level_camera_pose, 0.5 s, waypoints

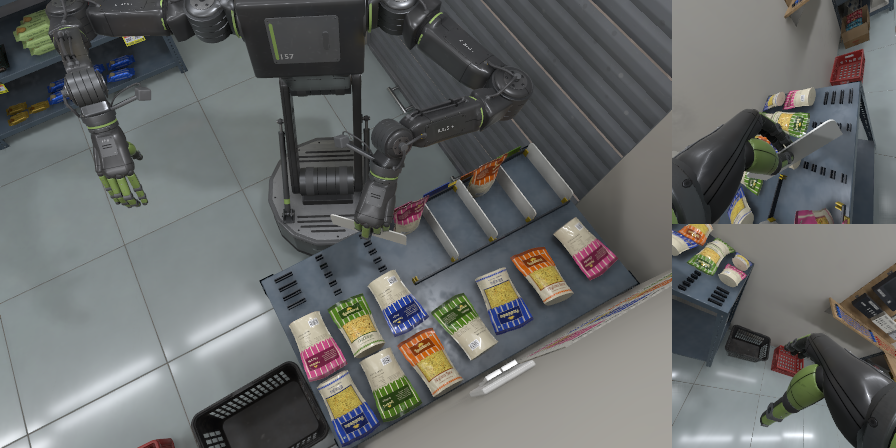R -486 926 508, 1 100 1, 20 1 -98, 96, tips 15 -12 123, 21 106 124, 4 106 125, -13 107 122, -28 104 102. L 29 979 405, 3 100 -5, 36 4 93, 0, tips 15 -40 124, 23 -55 126, 6 -55 125, -10 -41 61, -21 -40 55. Base. Camera 1170, -4 92 39, 100 4 0
R379731377501600501520501402096t500500500i500500500m500500500r500500500l500500500 L507745351503600495536504593000t500500500i500500500m500500500r500500500l500500500 B500500500

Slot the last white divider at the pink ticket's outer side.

L518738348500600491581505559000t500495498i500502498m501501500r500501500
